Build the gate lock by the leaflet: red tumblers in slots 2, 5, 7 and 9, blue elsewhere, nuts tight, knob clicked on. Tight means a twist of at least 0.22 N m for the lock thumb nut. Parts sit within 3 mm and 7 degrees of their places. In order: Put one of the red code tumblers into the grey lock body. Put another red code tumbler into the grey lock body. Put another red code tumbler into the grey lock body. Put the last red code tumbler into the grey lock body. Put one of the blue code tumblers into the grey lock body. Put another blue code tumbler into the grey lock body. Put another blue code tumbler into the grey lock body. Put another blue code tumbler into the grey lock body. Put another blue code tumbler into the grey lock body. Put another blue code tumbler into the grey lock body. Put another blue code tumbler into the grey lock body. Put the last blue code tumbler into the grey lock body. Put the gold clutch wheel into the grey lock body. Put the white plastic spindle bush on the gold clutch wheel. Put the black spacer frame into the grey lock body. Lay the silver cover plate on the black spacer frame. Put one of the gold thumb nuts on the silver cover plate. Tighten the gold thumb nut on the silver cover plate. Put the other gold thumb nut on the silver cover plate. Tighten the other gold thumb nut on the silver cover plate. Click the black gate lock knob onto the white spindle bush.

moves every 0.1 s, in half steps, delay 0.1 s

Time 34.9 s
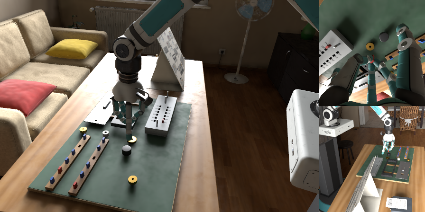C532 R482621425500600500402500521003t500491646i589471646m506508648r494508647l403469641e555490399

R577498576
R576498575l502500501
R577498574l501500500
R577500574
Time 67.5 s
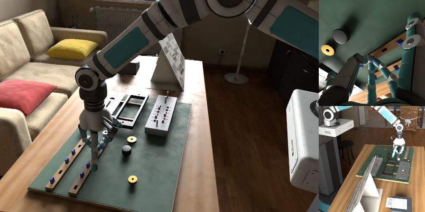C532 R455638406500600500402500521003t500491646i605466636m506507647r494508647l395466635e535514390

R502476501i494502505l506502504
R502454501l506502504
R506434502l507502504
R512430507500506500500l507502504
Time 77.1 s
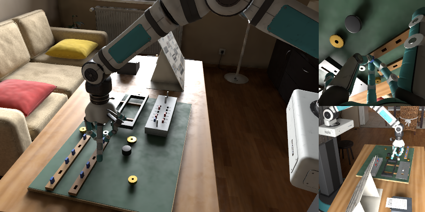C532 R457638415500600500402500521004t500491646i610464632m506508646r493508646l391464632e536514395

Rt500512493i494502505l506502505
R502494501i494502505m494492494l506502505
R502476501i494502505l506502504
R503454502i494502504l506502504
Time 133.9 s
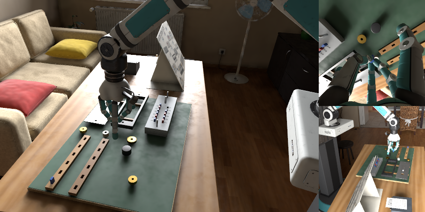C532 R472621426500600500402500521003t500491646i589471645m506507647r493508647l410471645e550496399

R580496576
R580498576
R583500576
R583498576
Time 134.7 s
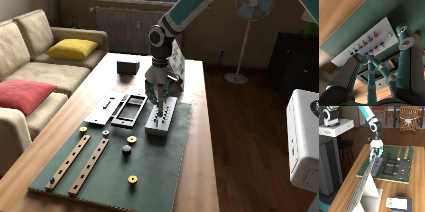C532 R506621458500600499402500520003t500491646i589471645m506507647r493508647l410471645e566488414

R532530528
R514524511
Rm492492494r508490493
hold
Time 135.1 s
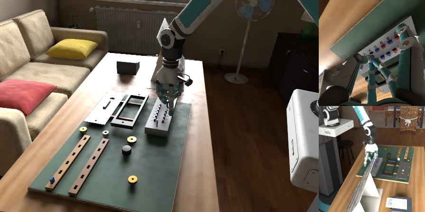C532 R512626464500600499402500520003t500491646i589471645m506507647r493508647l410471645e566490417

hold
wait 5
R501498498
hold
hold
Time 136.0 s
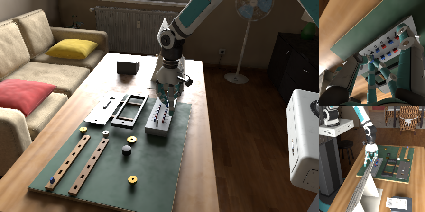C532 R512626463500600500402500520003t500491646i589471645m506508647r493508647l410471645e566490417

R501498498
Rr508489492
R501500498500504500500
R502510501500518500500
R500518503500530500500
R502520501500526500500
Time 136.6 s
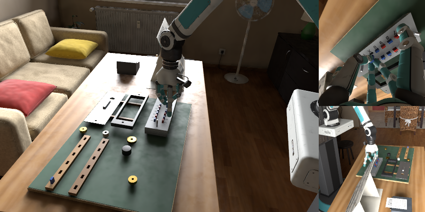C532 R512628463500600500405500532003t500491646i589471645m506508647r493508647l410471645e565492417

R503516500500514500500
R503514500
R501512498
hold
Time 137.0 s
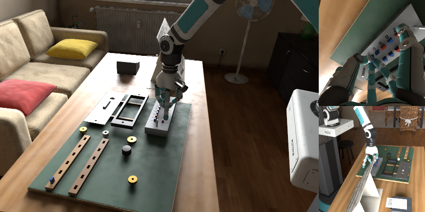C532 R512632463500600499407501537003t500491646i589471645m506508647r493508647l410471645e564494419

hold
R502500501
hold
hold
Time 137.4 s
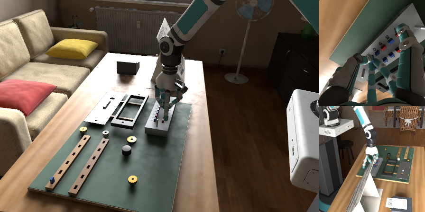C532 R512632464500600499407501537003t500491646i589471645m506507647r493508647l410471645e564494419

R501504498
R501510498t500509495m494494496r507492494
R501510498t500503498m498498498r502497498
Rt500499500m500501500r499500500
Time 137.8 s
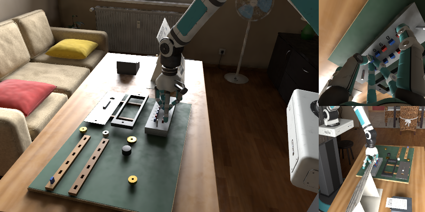C532 R512634463500600499407501537004t500490646i589471645m506508647r493508647l410471645e563495419

Rr499500500
Rm500501500r500501500
Rt500499500m501501500r500501500
R502500501t500497499m502503499r499503499
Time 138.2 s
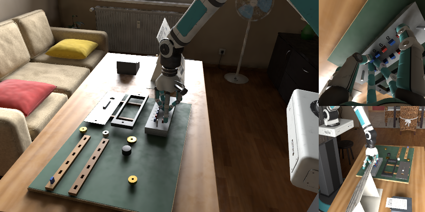C532 R512634463500600499407501537007t500489646i589471645m507509647r492509647l410471645e563495419

Rt500493499i508497496m505507499r497505499l492498496
Rt500493500i515495491m506508499r496507499l487496492
Rt500496501i516495490m503505500r498504500l487496492
Ri514496490m501502501l487496491
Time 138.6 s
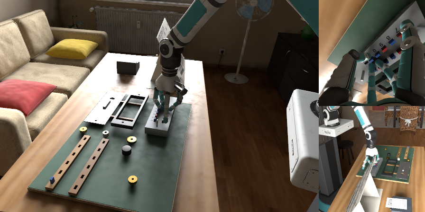C532 R512634464500600499407501537020t500482646i602467638m511514645r489515646l400468639e563495419

R501498498i509497493l490496492
Ri506498495l492497493
R501496498t500498500i504499497m501502501r499501500
R501476498m502503501l497499497
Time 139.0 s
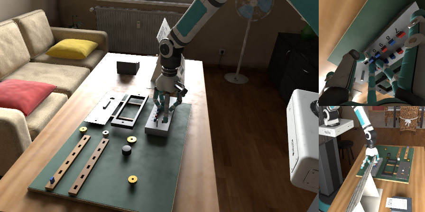C532 R512634463500600499407501537021t500481647i612464630m511515646r489515646l389464631e563495419

R497456495
R480450474t500499500m501501500r499502501l499500499
R460458448500498500500t500499500
R441474430500496500500r500501500
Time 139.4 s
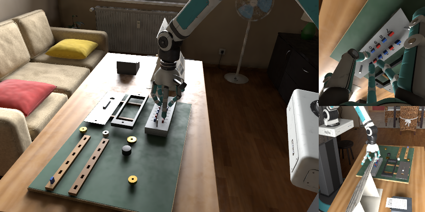C532 R507625458500600500407500537025t500479647i613464629m512517647r488517647l388463629e564490414

R432490421500496500500
R431498417500496500500
R429498416500494500500
R431498417
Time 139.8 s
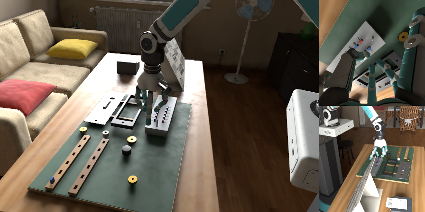C532 R492624441501600500406501533025t500479647i613464629m513517647r488517646l388463629e557491405

R429500419499496502500
R429500419499496502500
R431498417499494502500
R432498418
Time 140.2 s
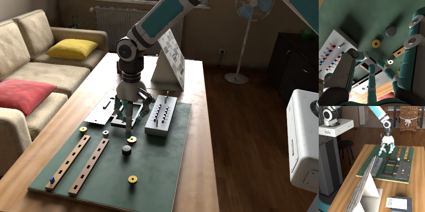C532 R476624423501600500405501530025t500479647i613464629m513517647r488517646l388463629e550495397

R432498418499496502500
R429498419499496502500
R429498419499496502500
R431498420499496502500
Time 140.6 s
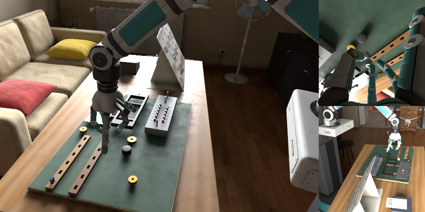C532 R461624405500600500404500528025t500479647i613464629m513517647r488517646l388463629e542502389

R431498420500494500500
R432498418500494500500
R431498417499496502500
R429498419499496502500
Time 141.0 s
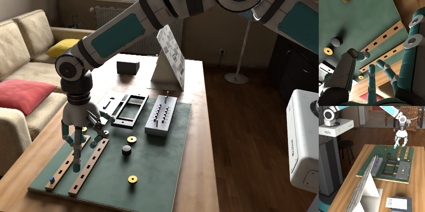C532 R445624387501600500403501524025t500479647i613464629m513517647r488517646l388463629e535513381

R432500421499496502500
R439510429499496502500
R447520438499496502500
R467532458
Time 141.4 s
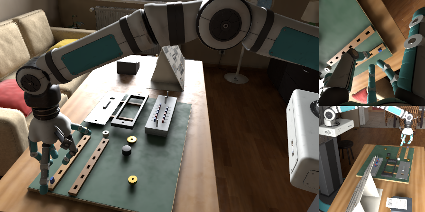C532 R431626372501600500402501521025t500479647i613464629m513517647r488517646l388463629e528532373

R486542482
R498534499
hold
hold
